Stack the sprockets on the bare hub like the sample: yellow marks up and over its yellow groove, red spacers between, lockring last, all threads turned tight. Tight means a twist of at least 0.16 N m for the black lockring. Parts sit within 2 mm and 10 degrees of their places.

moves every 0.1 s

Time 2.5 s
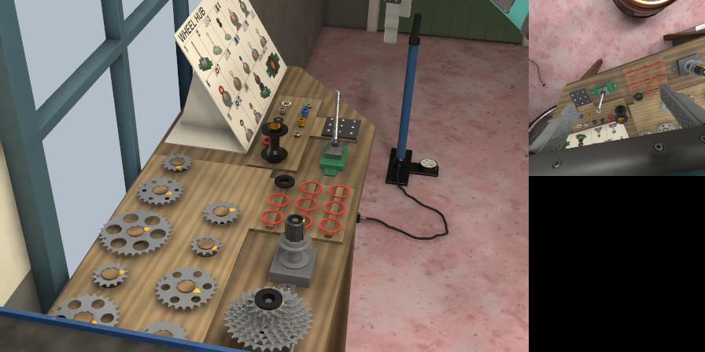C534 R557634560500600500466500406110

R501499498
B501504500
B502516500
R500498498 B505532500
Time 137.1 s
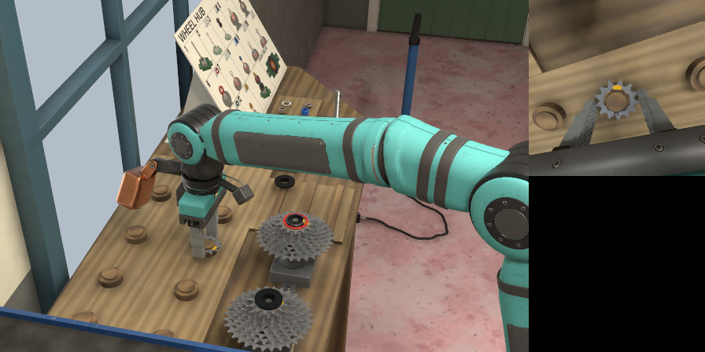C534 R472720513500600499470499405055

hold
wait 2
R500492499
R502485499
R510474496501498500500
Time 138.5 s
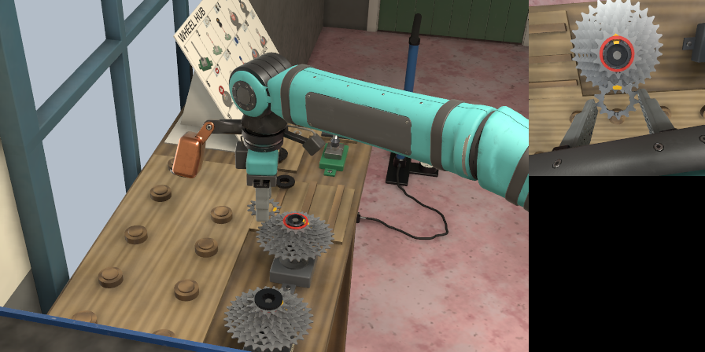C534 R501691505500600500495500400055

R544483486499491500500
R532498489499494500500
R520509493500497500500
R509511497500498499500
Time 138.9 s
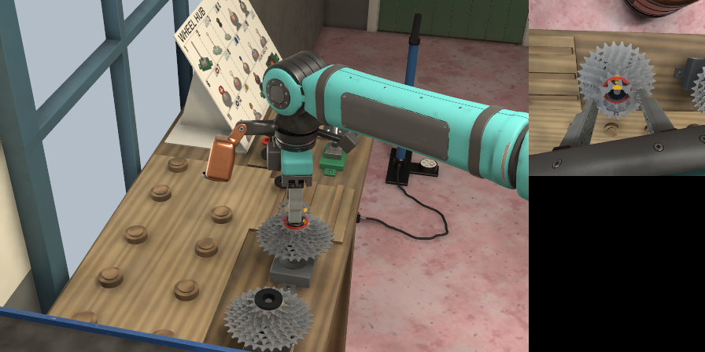C534 R511691502500600499502499400055

hold
R501500499
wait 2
R500505499
R500510499
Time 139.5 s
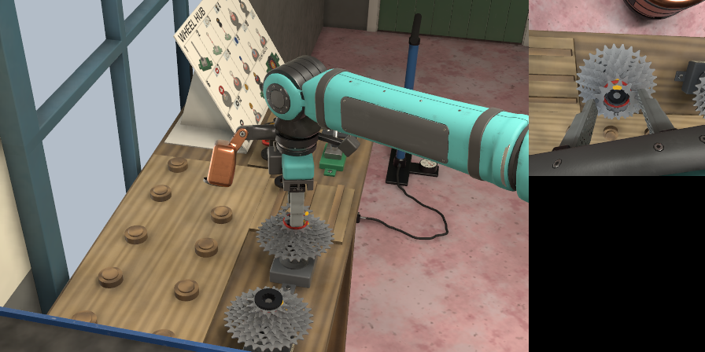C534 R512692501501600499503499400055

R500511499
R501507499
R501503499
R501501499
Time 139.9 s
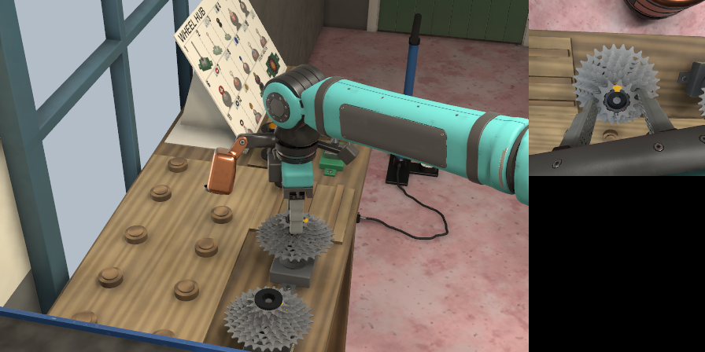C534 R512696501501600499503499400055

hold
hold
R501499499500500501510
R501499499500500500508
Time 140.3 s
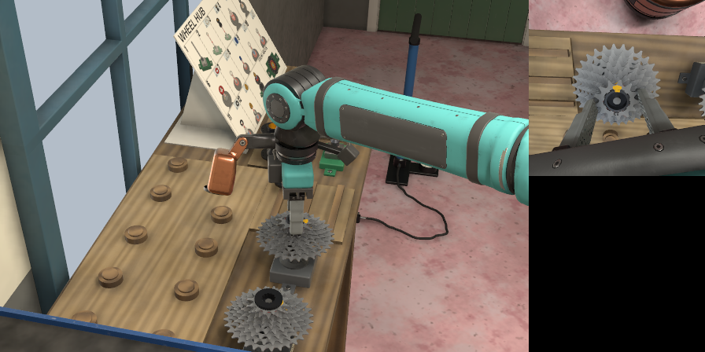C534 R512696501500600499503499400062

hold
hold
R500497500
R500488506500495501500
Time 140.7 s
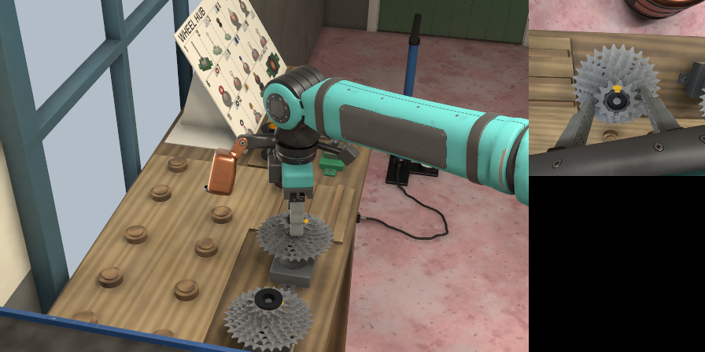C534 R512696502501600499503499400063

R500481515500489501485
R500484532500478500500
R499495547501470500500
R498506554501464500500
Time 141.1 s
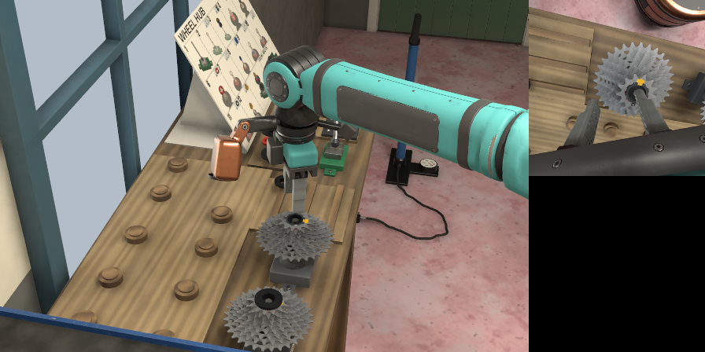C534 R511691511500600499526499403048

R499511552501462500500
R499513548500462500500
R499514546500462500500
R499516545500462500500
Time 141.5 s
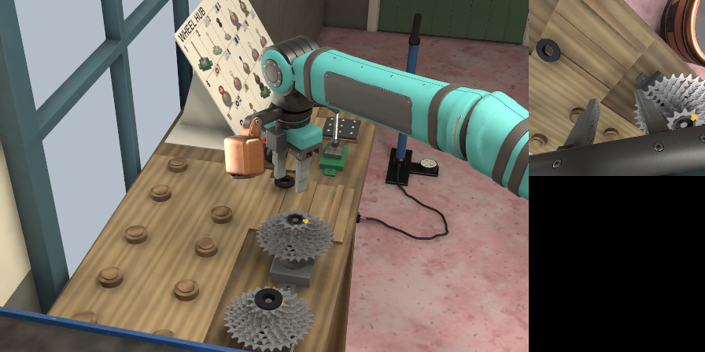C534 R510696530500600499567499426048

R498516545501462500500
R499518545501462500500
R498519546501462500500
R499522546501464500500
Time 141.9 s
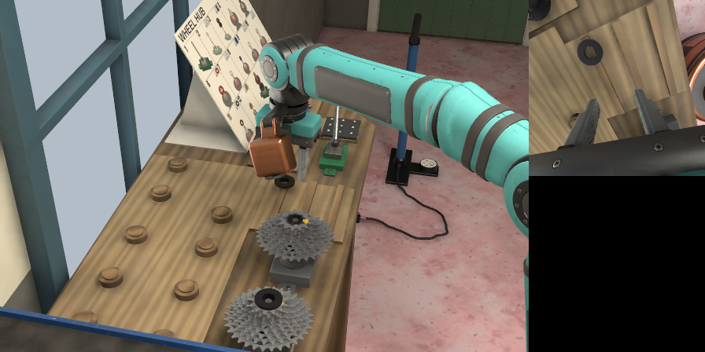C534 R510703547500600499594500465048

R498524545501467500500
R499525535501475500500
R500522524500483500500
R500514510500491500500
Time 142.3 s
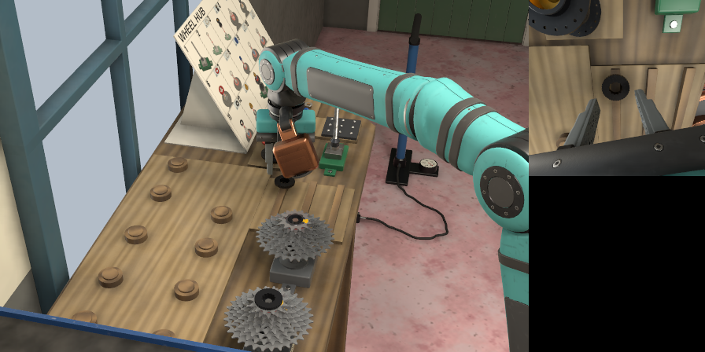C534 R509712561500600500600500499048

hold
hold
R501498499
hold
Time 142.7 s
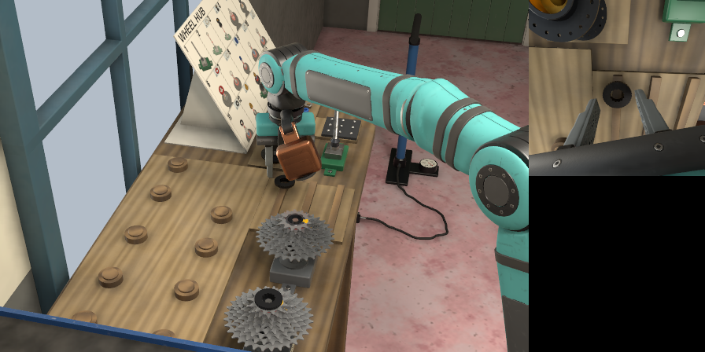C534 R509714562500600500600500503048

R501500499
R501505498
R501511498
R501512499
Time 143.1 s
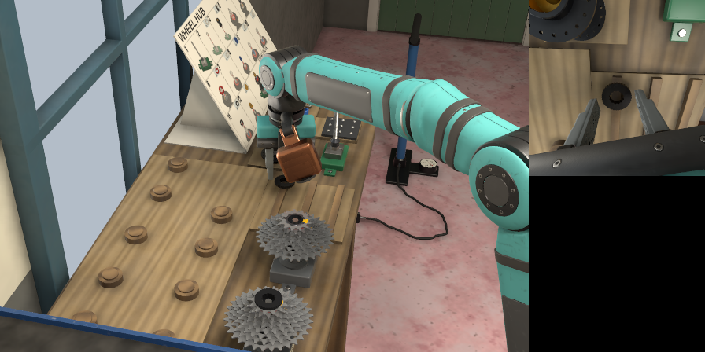C534 R509716562500600500600500502048

R501508499
hold
hold
hold
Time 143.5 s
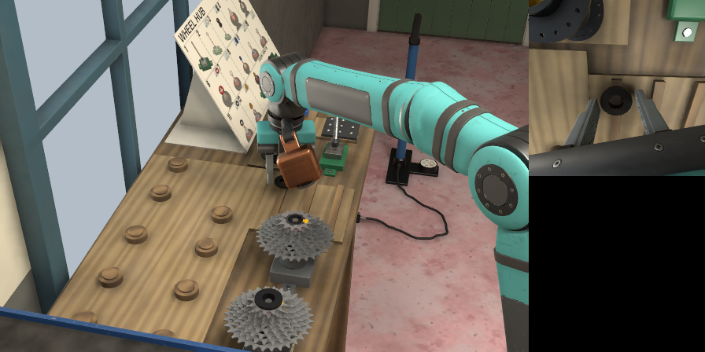C534 R509719562500600500600500502048

R500498499500500500481
hold
hold
hold
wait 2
